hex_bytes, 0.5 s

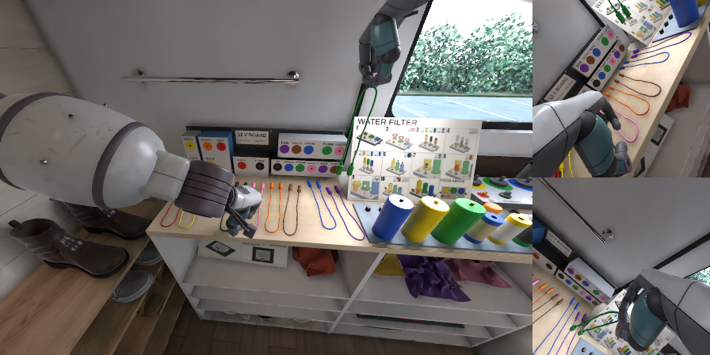R 242 65 443, 22 98 -2, 8 0 100, 0, tips 24 51 134, 28 67 135, 9 56 78. L -69 417 353, -18 98 11, -50 0 -87, 14, tips 24 -34 133, 26 -82 135, 8 -54 93. Base. Head 0 35. Camera 454, 0 58 81, 100 0 0

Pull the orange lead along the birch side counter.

800800800800800800FFF800800800800800800800800800A796A97A885A80296CE20800800800800800800800800800800800800800800
